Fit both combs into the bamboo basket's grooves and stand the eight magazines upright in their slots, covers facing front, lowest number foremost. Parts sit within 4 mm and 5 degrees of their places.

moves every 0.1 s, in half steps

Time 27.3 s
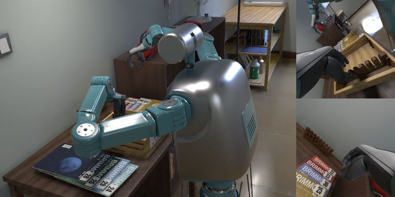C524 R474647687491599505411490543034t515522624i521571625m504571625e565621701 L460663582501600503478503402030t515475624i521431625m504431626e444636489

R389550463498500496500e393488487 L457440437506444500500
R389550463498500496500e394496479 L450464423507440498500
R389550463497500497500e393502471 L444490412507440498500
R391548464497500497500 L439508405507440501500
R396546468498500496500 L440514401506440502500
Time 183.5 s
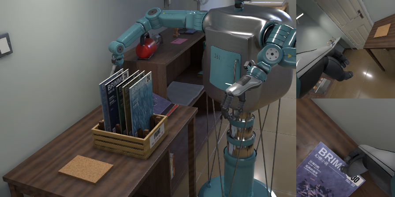C524 R457673691551582473428558538001t515540622i521557624m504556625e506592731 L562629503485599491585517549025t515473624i522433625m504433625e663593515

R529400485502500501500
R534402482503500503500
R540406479503500503500i500493498m500494498
R544410477502498504500
R544416477502498504500
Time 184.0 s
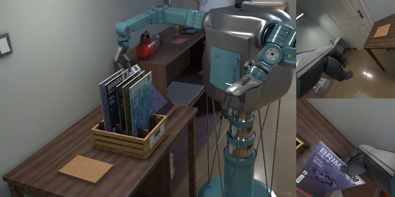C524 R467648686547584474425554539000t516540622i521555624m504555624e515588740 L563629503485599491585517549025t515473624i522433625m504433625e663593515

R541422477503500505500t501511496m500494498
R538428477505500507500
R534432476508500509500
R527434475509500511500t501513495i500494498e495478493
R518438476510498513500e492474488
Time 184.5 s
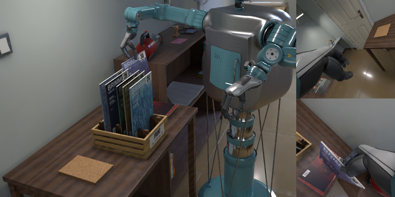C524 R476629680539590480420543542000t516539623i521555624m504553624e516585742 L562629503485599491585517549025t515473624i522433625m504433625e663593515

R511442472510498516500e486472483
R506448468513500519500t500515495
R502448464514498520500
R499452462514498523500
R497456461514498523500t499514495i499492498m501495498
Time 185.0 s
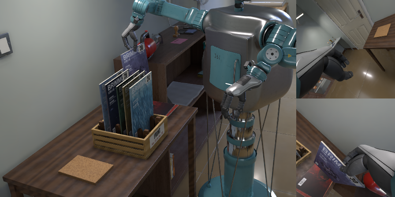C524 R476616672520598492413521545000t516540623i521555624m504553625e511576734 L563629503485599491585517549025t515473624i522433625m504433625e663593515

R496460462516498522500
R496464465514498520500
R496468470511498518500t499515494i499491497m500493497e486466464
R498476477508498512500e492470472
R497484485505500510500e497474479
